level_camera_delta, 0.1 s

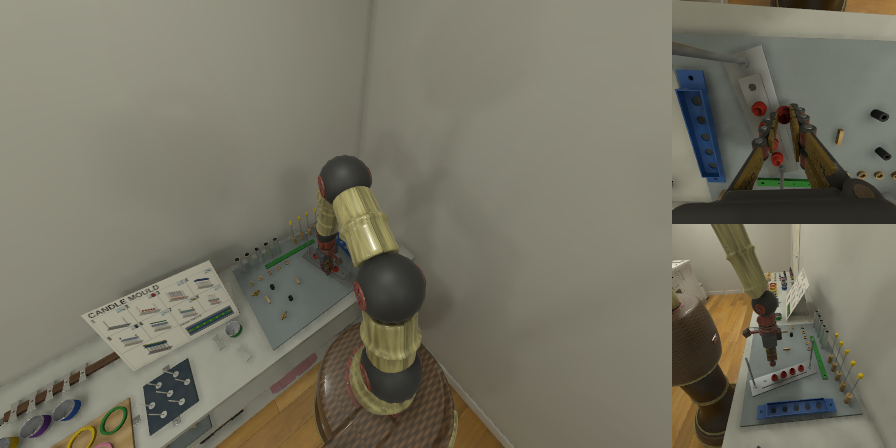R -36 956 538, 0 100 0, -75 0 -66, 19. Base. Camera 1054, 0 76 65, 100 0 0

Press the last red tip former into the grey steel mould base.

R550505506501499499492 B500500500
